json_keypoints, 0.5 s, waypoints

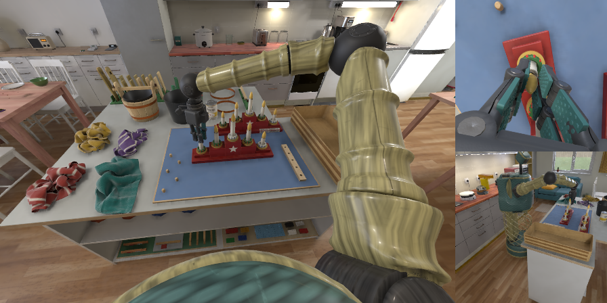R 725 -111 135, 0 0 -100, 72 -69 0, 15. Base. Head -20 43. Camera 128 -29 592, 69 -25 -68, -34 -94 0
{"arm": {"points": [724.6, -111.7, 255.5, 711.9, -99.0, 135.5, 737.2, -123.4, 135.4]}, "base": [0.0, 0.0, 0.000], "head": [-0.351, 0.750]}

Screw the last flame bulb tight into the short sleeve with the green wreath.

{"arm": {"points": [724.6, -111.7, 249.2, 714.0, -101.7, 129.2, 736.1, -121.2, 129.2]}, "base": [-0.1, 0.0, 0.000]}
